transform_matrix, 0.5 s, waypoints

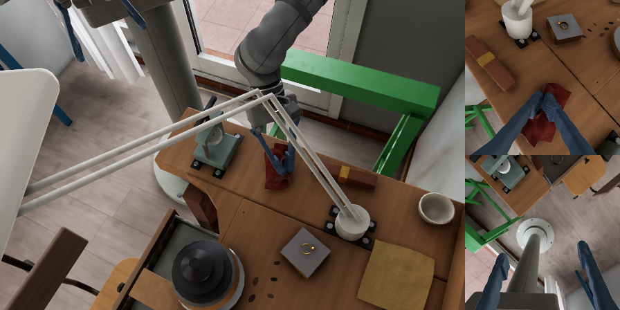R 327 -94 241, 0 0 -100, 20 -98 0, 124. L 633 149 19, 57 -5 -82, -6 -100 2, 2. Camera 952 -9 731, -48 8 -87, 36 93 -11
right matrix: 0.981 0.196 -0.001 0.327 0.196 -0.981 0.002 -0.094 -0.001 -0.002 -1.000 0.241; gripper: 0.124
left matrix: 0.820 -0.062 0.569 0.633 -0.040 -0.998 -0.051 0.149 0.571 0.019 -0.820 0.019; gripper: 0.002

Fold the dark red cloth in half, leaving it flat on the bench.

left matrix: 0.817 -0.062 0.573 0.633 -0.046 -0.998 -0.043 0.145 0.575 0.008 -0.818 0.016; gripper: 0.016
